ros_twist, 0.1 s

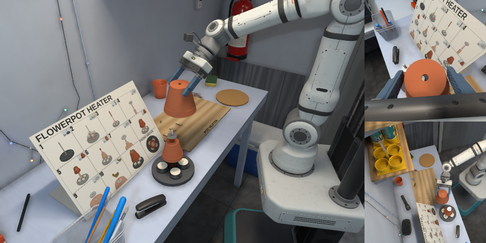R 493 -6 1096, 54 47 -70, 66 -75 0, 81. Camera 366 763 1500, 12 -81 -57, -99 -15 0

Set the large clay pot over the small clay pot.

twist: {linear: {x: 0.021, y: 0.225, z: -0.001}, angular: {x: 0.03, y: 0.00, z: 0.51}}
gripper: {position: 0.071}
